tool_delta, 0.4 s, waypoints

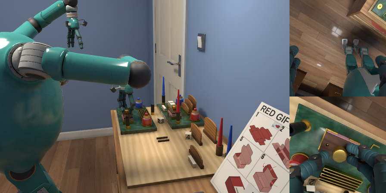R -96 414 1080, 0 100 0, -62 0 78, 29, tips 0 -23 146, 12 23 147, -12 23 147. L -392 124 1352, 0 100 -1, 62 -1 -78, 126, tips 0 75 145, 12 -74 147, -12 -74 147. Base. Camera 507, -1 31 95, 100 3 0

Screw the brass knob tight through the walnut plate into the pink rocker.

R498500500500500398501i500500500m500500500 L500500500 B500500500
